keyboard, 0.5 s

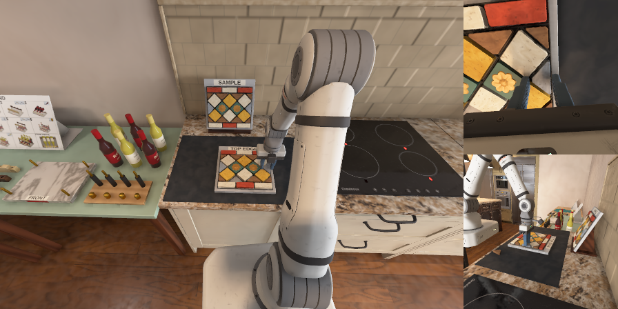R 158 651 506, -1 100 1, 100 1 -3, 34. Base. Camera 1603, 0 75 66, 100 0 0

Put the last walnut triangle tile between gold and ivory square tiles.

> d5 r18 s5 e1 z3
